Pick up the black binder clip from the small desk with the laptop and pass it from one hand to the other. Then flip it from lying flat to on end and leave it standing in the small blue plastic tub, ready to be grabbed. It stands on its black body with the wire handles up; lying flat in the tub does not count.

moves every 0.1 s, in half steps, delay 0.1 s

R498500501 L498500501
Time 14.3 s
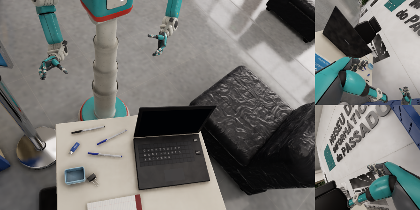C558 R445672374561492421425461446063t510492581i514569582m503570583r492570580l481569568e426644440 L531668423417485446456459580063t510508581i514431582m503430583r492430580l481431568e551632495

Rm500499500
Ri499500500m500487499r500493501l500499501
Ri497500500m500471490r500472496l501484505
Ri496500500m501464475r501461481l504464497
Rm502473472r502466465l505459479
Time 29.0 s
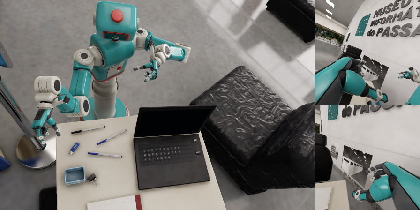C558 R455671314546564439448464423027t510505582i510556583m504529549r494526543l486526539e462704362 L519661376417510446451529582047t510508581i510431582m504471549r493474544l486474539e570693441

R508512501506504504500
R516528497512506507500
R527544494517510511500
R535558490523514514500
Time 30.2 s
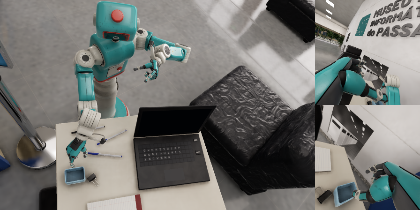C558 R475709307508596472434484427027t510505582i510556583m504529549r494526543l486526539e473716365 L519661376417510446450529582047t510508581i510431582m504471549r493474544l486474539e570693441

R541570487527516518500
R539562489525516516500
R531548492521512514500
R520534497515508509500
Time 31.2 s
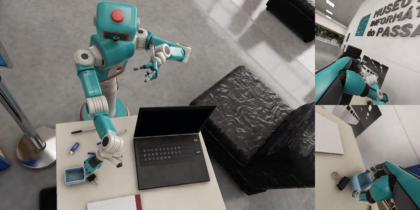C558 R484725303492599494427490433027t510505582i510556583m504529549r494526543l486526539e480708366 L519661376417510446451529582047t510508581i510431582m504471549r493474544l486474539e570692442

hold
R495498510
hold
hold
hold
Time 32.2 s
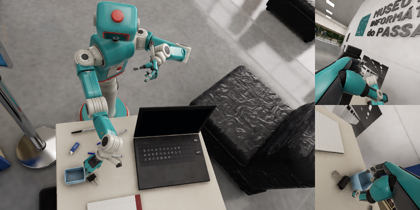C558 R484728304492599494427490433027t510505582i510556583m504529549r494526543l486526539e480713366 L519661376417510446450529582047t510508581i510431582m504471549r493474544l486474539e570693441

R498514506e506520498 Le498510494
hold
hold
hold
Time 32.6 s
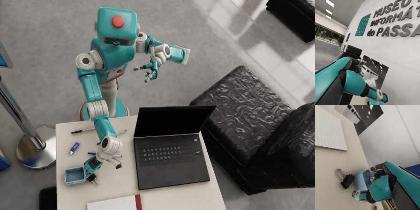C558 R484730304492599494427490433027t510505582i510556583m504529549r494526543l486526539e481716365 L519661376417510446451529582047t510508581i510431582m504471549r493474544l486474539e570694440

hold
R500512502
R500526500498498500500
R500536500
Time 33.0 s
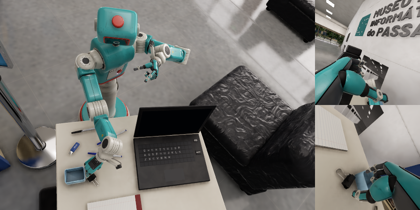C558 R484733303492599493427489433027t510505582i510556583m504529549r494526543l486526539e481717366 L519661376417510446451529582047t510508581i510431582m504471549r493474544l486474539e570694440

R500538500
R500532500
R498526502
R496522504
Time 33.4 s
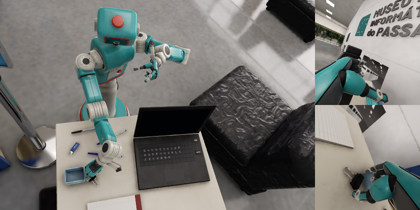C558 R485740302492599493427489432027t510505582i510556583m504529549r494526543l486526539e481720366 L519661376417510446450529582047t510508581i510431582m504471549r493474544l486474539e570694440

R496520506
R498512506
hold
hold
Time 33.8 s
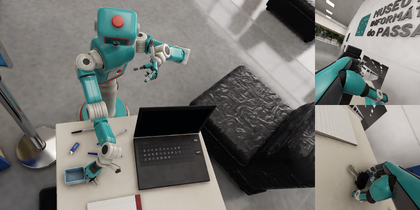C558 R484743302492599493427489432027t510505582i510556583m504529549r494526543l486526539e480721367 L519661376417510446451529582047t510508581i510431582m504471549r493474544l486474539e570694440

hold
R498500506
Rt500505500i500496500
R498500506
Ri500496500
Rt500504500i500496500
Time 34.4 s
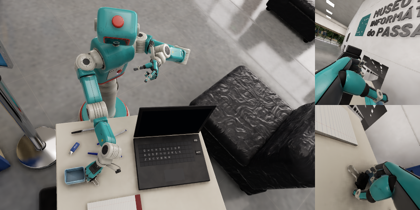C558 R484744302492599493427489432022t510509582i510553583m504529549r494526543l486526539e480721367 L519661376417510446451529582047t510508581i510431582m504471549r493474544l486474539e570694440

Rt500504500i500495500
Rt500504500i500495500
Rt500502499i500497499
Rt500508498i500492498m500500499
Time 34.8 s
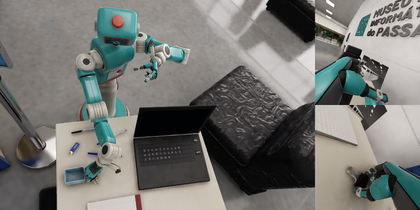C558 R484744302492599493427489432019t510511582i510550583m504529549r494526543l486526539e480721367 L519661376417510446451529582047t510508581i510431582m504471549r493474544l486474539e570694440

Rt501513497i501487497m500500498r500500498l500500498
Rt501515497i501486497l501500498
Rt501514497i501487497m500500498
Ri502486496m500500498r500500498l501500498
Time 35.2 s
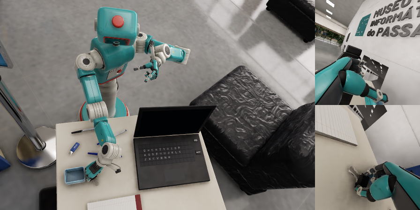C558 R484743302492599493427489432014t510514582i510548582m504529547r494526542l486526537e480721367 L520661376417510446451529582047t510508581i510431582m504471549r493474544l486474539e570694440

hold
Rm500500498r500500498
hold
Rm500500498r500500498l500500498
R498494506 L500498502498500496500
R498480506 L500498500495498492500
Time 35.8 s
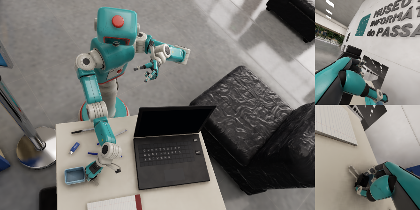C558 R484743302492599493427489432014t510514582i511548583m504529543r494526538l486526534e480721367 L520661376417511446451530582047t510508581i510431582m504471549r493474544l486474539e570694440

R498462506m500500498r500501499l500501500 L502500500489496485500
R498446506 L504500500483496479500
R500432506500498500500 L506498498480494473500
R499420508 L506498496478494470500
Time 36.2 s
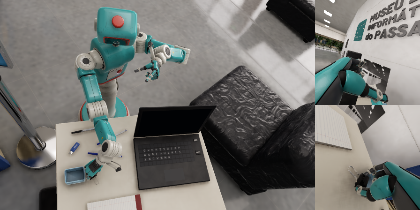C558 R484733302492599493427489432014t510514582i511548583m504529541r494527538l486527534e481716365 L521661375420517442454545576047t510508581i510431582m504471549r493474544l486474539e570694441

R503418514496494498500 L504498498476494468500
R508426523492486493500 L506498498476494468500
R516438529491480491500 L506498496476494468500
R518452531491476489500 L506500496476494468500
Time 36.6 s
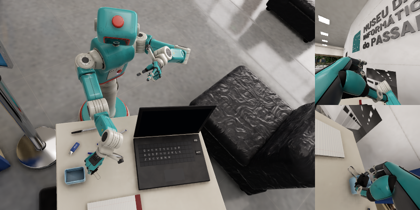C558 R487718305496599488433489426014t510514582i511548583m504529541r494527538l486527534e482713365 L522661374428524435464567565047t510508581i510431582m504471549r493474544l486474539e570695441

R520462531491474489500 L504500498478494468500
R520466531489472489500 L506500498478494470500
R520464531489474489500 L506498498476494470500e501494508
R520464531489474491500 L506500496476492468500
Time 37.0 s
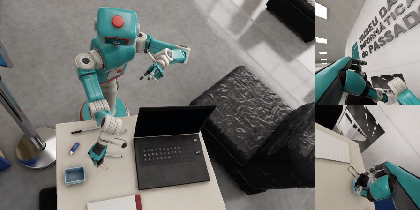C558 R491710311507598481448487416014t510514582i511548583m504529541r494527538l486527534e483717366 L524661372437527428478583551047t510508581i510431582m504471549r493474544l486474539e571694442

R520464531489474491500 L504500496476492468500
R520464531489474489500 L504500496478494468500
R518464529489474489500 L504500496478494468500
R518464529489474489500 L506500498476494468500
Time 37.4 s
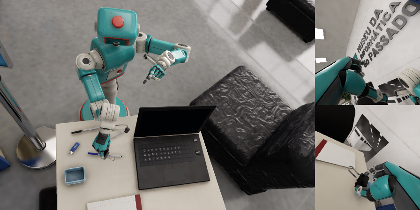C558 R496703317518595475463483408014t510514582i511548583m504529541r494527538l486527534e485717367 L526661371447528420496593536047t510508581i510431582m504471549r493474544l486474539e571694443

R520464529491474489500 L506500498476494468500
R520464529491474489500 L506500496476494468500
R520464529489474489500 L504502496478494470500t500499500i500501500
R520466529489474489500 L502502494478494470500
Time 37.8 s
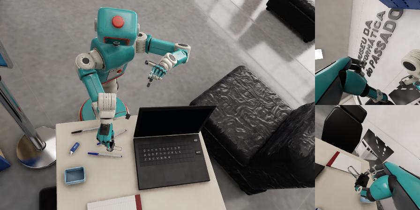C558 R501695322530591473480478405014t510514582i511548583m504529541r494527538l486527534e487716368 L527662370457525413517597520046t510507581i510431582m504471549r493474544l486474539e571694443

R520466529489474489500 L503500492480494473500t500493502i500505502
R520464529489474489500 L501500488482494477500t500497501i500502501
R520464529489474489500 L501502488485496481500t500493501i500507501
R518464529489474489500e521486512 L499502488489498483500t500482501i500518501m500500498r500500498l500500499
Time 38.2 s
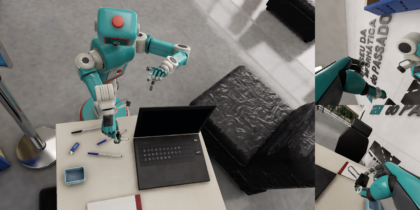C558 R505688328542586472496471404014t510514582i511548583m504529541r494527538l486527534e489713369 L528662367464520409533594508039t510502583i510435583m504471549r493474544l486474539e570694441

R518466529491474489500e531482518 L499500490491498485500t500497500i500503500m501500500r500500499l501500500
R520464529491474489500e529480518 L499500490491496487500t500498500i500501500
R520464529489474489500e521480514 L499502490491496487500t500491499i501509499m500500499r500500499l500500499
R520464527489474489500e515484511 L499502488491498487500t500501499i500500499m499500500r500500501l500500501
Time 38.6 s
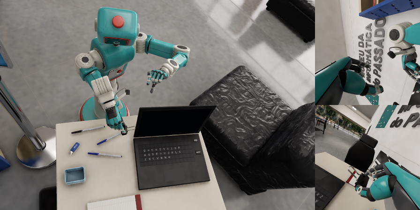C558 R510681334554581475511464407014t510514582i511548583m504529541r494527538l486527534e495709372 L529662364468518407542591503026t510494583i510445584m504471549r493474543l486474539e569694439

R520466527489474489500e511482509 L497500490491498487500t500502499i500498499
R520466527489474489500e506484504 L497500490491498487500t500500499i500501499m500500501l500500501
R518464529489474489500e500486500 L499500490489496487500
R518464529489474489500e500486500 L499502488489496487500i500504500
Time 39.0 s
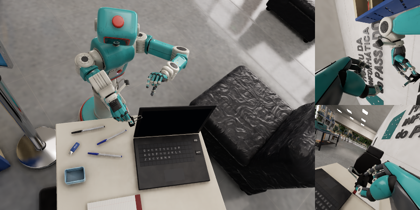C558 R515673339564574480525455414014t510514582i511548583m504529541r494527538l486527534e496705373 L528662361471514405551586497022t510492582i510448583m504471549r493474544l486475540e568694437

R518466527491476491500e496490498 L499502488491498487500t500498500i500501500
R518470523491478491500e494492496 L499500490491498487500t501488498i501511498m500500499r500500499l500500499
R513476519493482491500e494496496 L497500490491498487500t500496500i500504500m500501500r500499500
R509482515494486494500e494496496 L499500490491498489500t500494499i500505499
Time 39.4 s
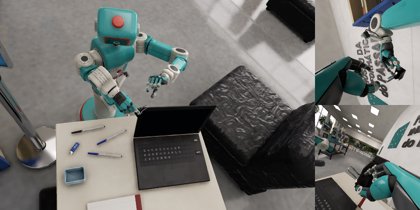C558 R519667344571569486535448422014t510514582i511548583m504529541r494527538l486527534e495703373 L529663358474510404558581493010t511484581i511455582m504471549r493474543l486474539e567695434

R505488510496490496500e494500496 L498500494493498491500t501483495i502516495m500500499r500500499l501500499
Lt500495499i500505499m500499500r500501500l501500500
Lt500505502i499494502l500500501
Lt499511503m500500501r500500501
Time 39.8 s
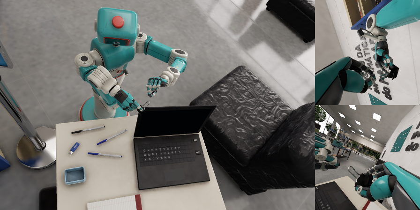C558 R520666345573568488538446425014t510514582i511548583m504529541r494527538l486527534e495702372 L529663357475508403562578491002t511478580i511460581m504471549r493474543l486475539e566695433

hold
hold
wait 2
R500500500
hold
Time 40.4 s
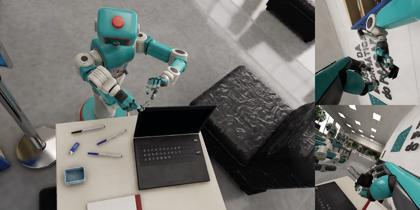C558 R520666345573568488538446425014t510514582i511548583m504529541r494527538l486527534e495702372 L529663357475508403561578491013t510485582i510453583m504471549r493474544l486475540e566695433

R498498500
R498498502
hold
L498498502t500499500i500502500
L496502494
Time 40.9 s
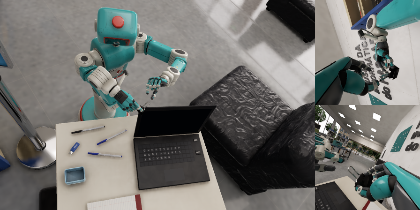C558 R520666345573568488538446425014t510514582i511548583m504529541r494527538l486527534e494702372 L529663357475508403561578491013t510485582i510453583m504471549r493474544l486475540e566695433

L493504483500500502500
L492506477t500494499i500506499m500500499r500500499l501500499
L492504477502500502500t500497500i500503500m500499500l501500500
L491502479t500495499i500506498m500500499l500500499
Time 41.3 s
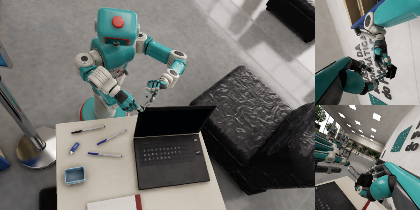C558 R520666345573568488538446425014t510514582i511548583m504529541r494527538l486527534e494702372 L528664353475508403561579491007t510482582i510457583m504471549r493474544l486475539e564696429

L493500483t500500501i500499500m500500501l500499500
L495500490t500501500
Ll500500501
hold
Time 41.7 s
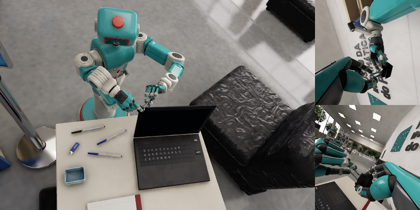C558 R520666345573568488538446425014t510514582i511548583m504529541r494527538l486527534e494702372 L527664349475508404560579491006t510481582i510458583m504471549r493474543l486474539e562695427

Lt500496500i500504500
L500500504
Lt500496500i500505500
Lt500496500i501505500
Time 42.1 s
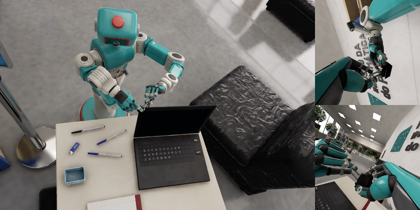C558 R520666345573568488538446425014t510514582i511548583m504529541r494527538l486527534e494702372 L527664349475508404560579491001t510478582i510461583m504471549r493474543l486474540e562695427

Lt500496500i501505500
Lt500496500i501505499
Lt500499499
Lt500496498i500505498m500500498r500500499l500500499
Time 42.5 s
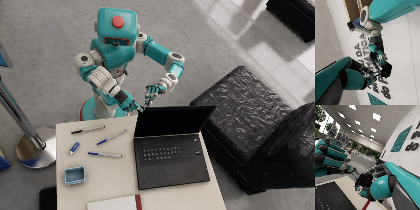C558 R520666345573568488538446425014t510514582i511548583m504529541r494527538l486527534e494702372 L527664350475508404560579491000t510476582i511464583m504471549r493474543l486474540e562695427

Lt500495498l500500498
Lt501494499m500500498r500500498
Lm500500498
Ll501499499
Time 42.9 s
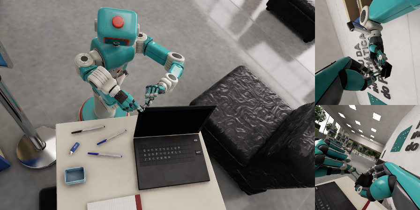C558 R520666345573568488538446425014t510514582i511548583m504529541r494527538l486527534e494702372 L527664349475508404560579491000t510475582i511465583m504471547r494474541l486474538e562695427

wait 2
Rt501507499i501492498
Rt500501500i500499500
Rt500498500i500502500
Rt500496500i500504500
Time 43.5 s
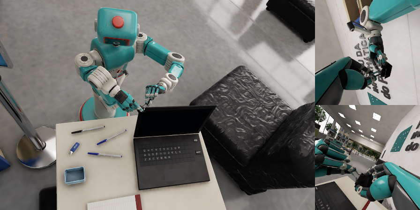C558 R520666345573568488538446425015t510513582i511548583m504529541r494527538l486527534e494702372 L527664350475508404560579491000t510475582i511464583m504471546r494474541l486473537e562695427

Rt500490500i500510500m500500502r500500501l500500501
Rm500500504r500500503l500500502
Rm500500505r500500502l500499502
Rm500500504r500500504l500498502
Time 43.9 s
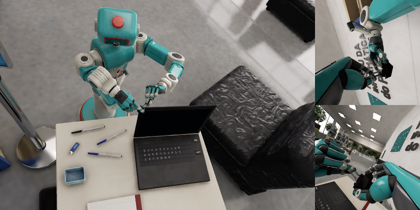C558 R520666345573568488538446425028t510505582i511557583m504529544r494527539l486527536e494702372 L527664349475508404560579491000t510475582i511464583m504471546r494474541l486473537e562695427

Ri499501500m500500504l500499502 Lt500495498i501505498m500500499r500499499
Rr500500503
R494496502l500500502
R480490501e481494487
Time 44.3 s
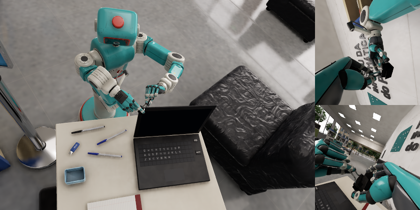C558 R520666345573568488538446425031t510503582i510559583m504529549r494527543l486526538e494702372 L527664349475508404560579491000t510475582i511465583m504471545r494473540l486473537e562695427

R464488495e464494475
R451496486504502502500e452498471
R443516478508504505500e448510470 L496500506500500498500
R444540468512506505500e440532470 L493502510503502492500
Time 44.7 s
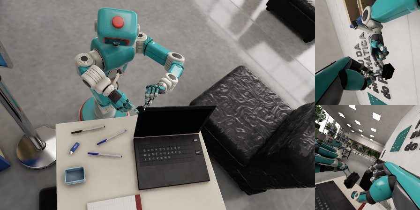C558 R512665342572569489537448423031t510503582i510559583m504529549r494527543l486525539e485702367 L527664350475508404560579491000t509475582i511465583m504471545r494473540l486473537e562695427

R447556462514506505500e430548471 L491506513507506486500
R449562460516506507500e421550476 L487510519512510479500
R449564460516508507500e421548484 L482514525516512473500
R449564460514508507500e424544493 L480514529516512469500
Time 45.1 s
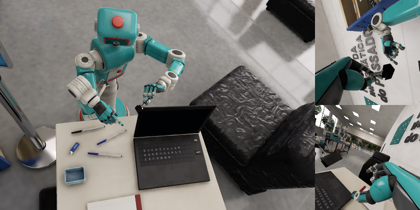C558 R501677334568573493536458417031t510503582i510559583m504529549r494527543l486525539e470711362 L524666352472518406569572493000t509475582i511465583m504471545r494473540l486473537e563688431

R449564460514506505500e424540501 L480516529516514469500
R451564460516506505500e423534507 L480516529518514469500
R451564460516508507500t500499500e439526510 L478516527518514467500
R449562460516508507500 L478516527518514467500
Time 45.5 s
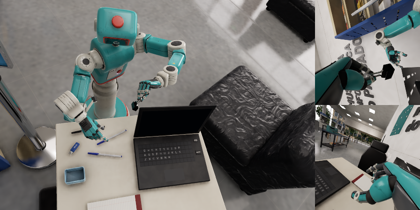C558 R490691325565576497533469411031t510503582i510559583m504529549r494527543l486525539e454719363 L520670357469536412583556493000t509475582i511465583m504471545r494473540l486473537e560679435

R449562460514506507500t500498500i500502500 L478516529518514469500
R451564460514506507500 L478516529516512469500
R451564460516508507500t500497500i500503500 L478516529516512467500
R451564460516508507500 L478516527518514467500
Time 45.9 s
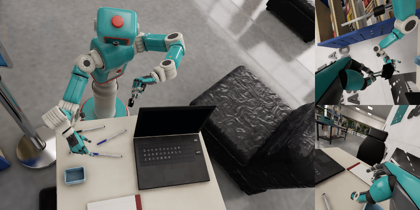C558 R479704316562579503530480407033t510501582i510561583m504529549r494527543l486525539e449722365 L515674363471553420593536491000t509475582i511465583m504471545r494473540l486473537e555672437

R451564460514508507500t500497500i500503500 L478516527518514469500t502495499i500505499
R449562460514508507500 L476518526518514469500
R453560463514506507500t500497500i500503500 L478516527516514469500
R456554465514506507500 L478516527516514469500
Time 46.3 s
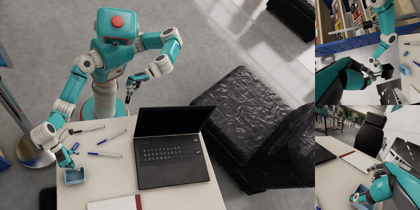C558 R468718307558581508525491404038t510498582i510564583m504529549r494527543l486525539e445720365 L510678368478569431598516485000t510475582i511464583m504471545r494473540l486473537e549667436

R464546471512506505500 L482514523514510475500
R471534480508504505500 L487510519511508481500
R483522491504502504500 L491506513507506488500
R494510500502502502500 L495502508502502494500
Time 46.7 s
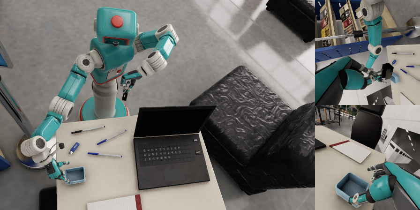C558 R461727301556582513523500403041t510496582i510566583m504529549r494527543l486525539e446713363 L507681371486578439598501478000t510475582i511464583m504471545r494473540l486473537e545664435

R500502504
hold
hold
hold
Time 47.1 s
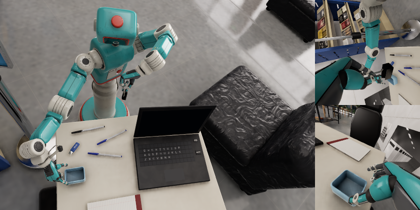C558 R461728300555582513522500402041t510496582i510566583m504529549r494527543l486525539e446712363 L507681372487579440598499478000t510475582i511464583m504471545r494473540l486473537e544664435

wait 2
Rt500499500i502501500m500500506
Rt500498500i504503500m499505520
Rt500497500i505503500m499523531
Rt500497499i504503499m500536526
Rm500535514
